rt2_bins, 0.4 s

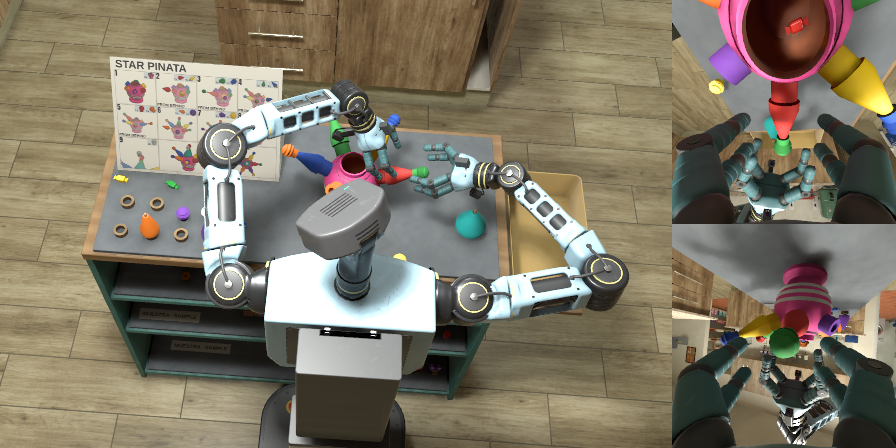R 467 -165 1057, 34 86 -38, -94 33 -10, 75, tips 19 -46 131, 19 45 131, -19 45 131, -19 -46 131. L 480 -78 1066, -5 -47 -88, 100 -10 0, 69, tips 18 43 131, 19 -43 131, -19 -42 131, -19 42 131. Base. Camera -635 45 2566, 53 -1 -85, 5 -100 4

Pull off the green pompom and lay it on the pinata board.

0 129 129 127 128 128 128 138 128 138 128 128 119 128 128 118 128 128 138 128 128 124 120 128 128 128 118 128 124 128 128 132 128 128 132 128 128 124 128 128 128 128
